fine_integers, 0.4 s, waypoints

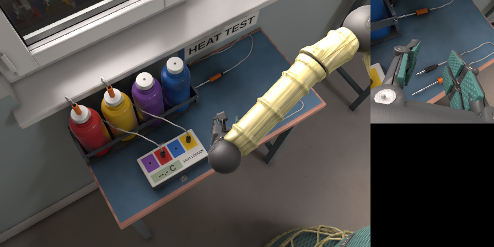R 679 -31 151, 41 -60 -69, -83 -56 0, 49. Base. Camera 449 388 1195, 28 -29 -92, -71 -70 0
67886,-3092,15117,22870,-12142,9854,4881,0,0,0

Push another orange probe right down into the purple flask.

66686,-4931,14240,22169,-16619,5887,4883,4,0,-3
